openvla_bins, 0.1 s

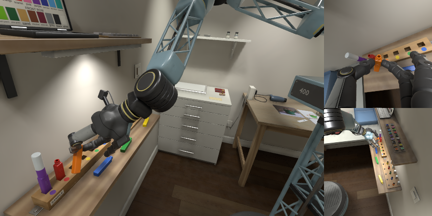R -232 112 480, -79 55 27, 41 14 90, 15, tips 0 -20 175, 30 95 176, 0 18 178, -30 95 176. Base. Camera 443, 7 -91 -41

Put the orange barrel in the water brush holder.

121 127 131 155 118 132 1 128 128 128 128 128 128 128 128 128 128 128 128 128 128 128
